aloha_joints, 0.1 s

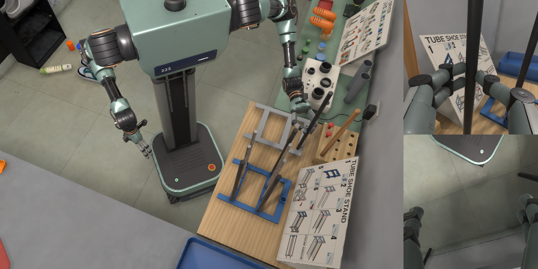R joints -53 11 130 7 -76 -23, 134 -261 58, 0 0 -100, 87 49 0, 126, tips 0 -75 146, 12 74 147, -12 74 147. L joints -46 51 101 40 39 93, 408 412 231, 97 -23 0, -23 -97 0, 9, tips 0 14 145, 12 -13 146, -12 -13 146. Torso joints 817. Base. Camera 832 -210 1334, -44 17 -88, 36 93 0
[-0.798, 0.892, 1.758, 0.692, 0.676, 1.629, 0.08, 0.000, 0.014, 0.145, 0.012, -0.013, 0.146, -0.012, -0.013, 0.146, -0.932, 0.184, 2.277, 0.118, -1.335, -0.395, 1.00, 0.000, -0.075, 0.146, 0.012, 0.074, 0.147, -0.012, 0.074, 0.147, 0.817, 0.000, 0.000, 0.000]

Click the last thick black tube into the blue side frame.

[-0.779, 0.733, 1.824, 0.502, 0.586, 1.658, 0.00, 0.000, -0.013, 0.130, 0.012, 0.010, 0.136, -0.012, 0.009, 0.136, -0.932, 0.184, 2.276, 0.118, -1.334, -0.395, 1.00, 0.000, -0.075, 0.146, 0.012, 0.074, 0.147, -0.012, 0.074, 0.147, 0.817, 0.000, 0.000, 0.001]
